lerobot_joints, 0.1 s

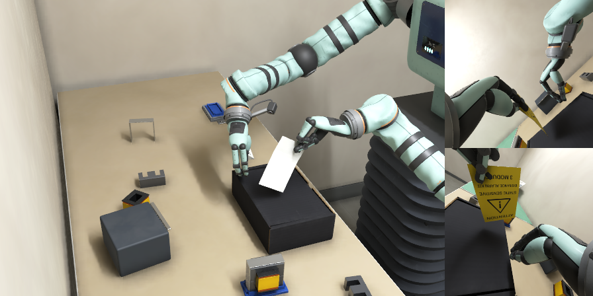R joints 51 24 -35 71 93 -63 -11, 564 -12 900, -2 31 -95, 52 82 25, 0, tips 13 36 105, 18 44 105, 4 41 105. L joints 24 19 -50 122 -17 -89 87, 467 50 976, 70 0 -71, -71 -1 -70, 0, tips 6 -46 100, 16 -31 100, 5 -39 53. Torso joints 284. Base. Camera 903 881 1542, -26 -81 -52, -95 31 -1
{"right_j1.pos": 50.7, "right_j2.pos": 23.7, "right_j3.pos": -35.2, "right_j4.pos": 71.5, "right_j5.pos": 92.7, "right_j6.pos": -62.9, "right_j7.pos": -10.5, "right_grip.pos": 0, "right_thumb_x.pos": 12.7, "right_thumb_y.pos": 36.0, "right_thumb_z.pos": 104.6, "right_index_x.pos": 17.7, "right_index_y.pos": 44.1, "right_index_z.pos": 105.1, "right_middle_x.pos": 3.6, "right_middle_y.pos": 41.1, "right_middle_z.pos": 105.1, "left_j1.pos": 24.1, "left_j2.pos": 18.8, "left_j3.pos": -49.8, "left_j4.pos": 122.2, "left_j5.pos": -16.8, "left_j6.pos": -89.5, "left_j7.pos": 86.7, "left_grip.pos": 0, "left_thumb_x.pos": 6.2, "left_thumb_y.pos": -45.6, "left_thumb_z.pos": 99.7, "left_index_x.pos": 16.5, "left_index_y.pos": -30.9, "left_index_z.pos": 100.3, "left_middle_x.pos": 5.2, "left_middle_y.pos": -38.6, "left_middle_z.pos": 52.7, "t1.pos": 283.9, "forward.pos": 0.0, "left.pos": 0.0, "turn_left.pos": 0.0}

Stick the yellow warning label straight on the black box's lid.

{"right_j1.pos": 50.7, "right_j2.pos": 23.7, "right_j3.pos": -35.2, "right_j4.pos": 71.5, "right_j5.pos": 92.7, "right_j6.pos": -62.9, "right_j7.pos": -10.5, "right_grip.pos": 0, "right_thumb_x.pos": 12.8, "right_thumb_y.pos": 40.3, "right_thumb_z.pos": 103.2, "right_index_x.pos": 17.4, "right_index_y.pos": 41.3, "right_index_z.pos": 104.0, "right_middle_x.pos": 3.7, "right_middle_y.pos": 39.9, "right_middle_z.pos": 104.5, "left_j1.pos": 24.6, "left_j2.pos": 18.3, "left_j3.pos": -49.1, "left_j4.pos": 122.9, "left_j5.pos": -15.8, "left_j6.pos": -90.3, "left_j7.pos": 85.6, "left_grip.pos": 0, "left_thumb_x.pos": 13.7, "left_thumb_y.pos": -50.4, "left_thumb_z.pos": 98.1, "left_index_x.pos": 16.2, "left_index_y.pos": -28.9, "left_index_z.pos": 99.2, "left_middle_x.pos": 5.3, "left_middle_y.pos": -38.3, "left_middle_z.pos": 52.7, "t1.pos": 284.1, "forward.pos": 0.0, "left.pos": 0.0, "turn_left.pos": 0.0}
